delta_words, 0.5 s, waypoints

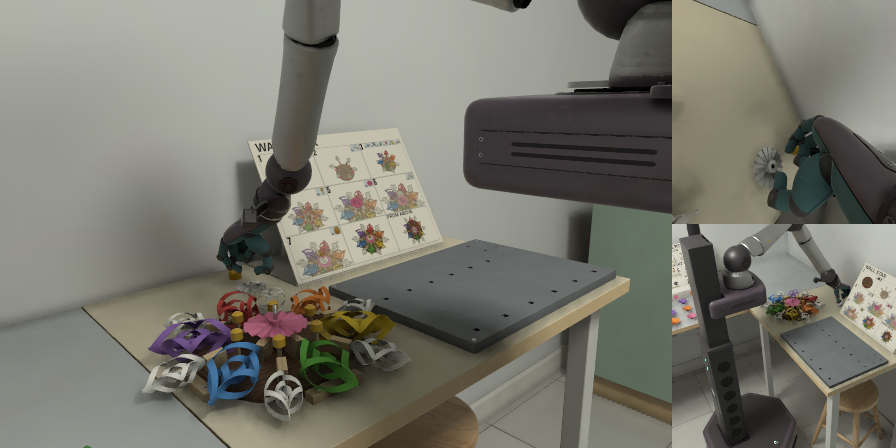R -171 328 962, 10 97 24, -92 0 38, 16, tips 17 25 106, 17 68 107, 6 44 74, -10 40 66, -21 40 59. Base. Camera 339, -1 24 97, 100 3 0

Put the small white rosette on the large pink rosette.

R down 22 tipaway 0 close 7t500505500i500495500m500500500r500500500l500500500 B500500500
